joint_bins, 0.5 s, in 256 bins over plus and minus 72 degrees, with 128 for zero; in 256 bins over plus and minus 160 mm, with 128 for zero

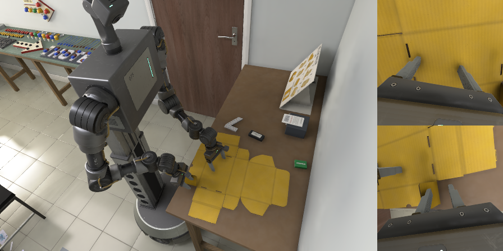R joints -20 11 -38 111 31 -64 9, 300 -127 838, 39 11 -92, 0 -99 -12, 40. L joints 0 -3 -33 84 16 -70 -6, 411 51 797, 24 -10 -96, -39 -92 0, 92. Torso joints 943. Base. Camera 618 -680 1944, -29 62 -73, 95 30 -13

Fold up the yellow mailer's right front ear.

138 119 120 110 143 122 122 93 128 128 128 128 128 128 128 213 128 128 128 128
